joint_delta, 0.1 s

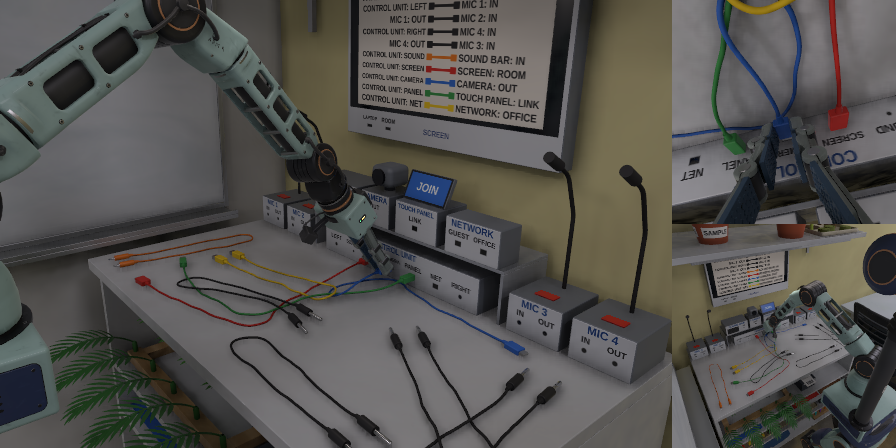R joints -15 53 -8 87 -5 5 17, 747 94 863, 59 0 -81, -1 100 0, 16. Torso joints 368. Base. Camera -4 -707 1309, 59 74 -32, 78 -62 0

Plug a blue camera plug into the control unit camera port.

R504509503483500507499484 B500500500
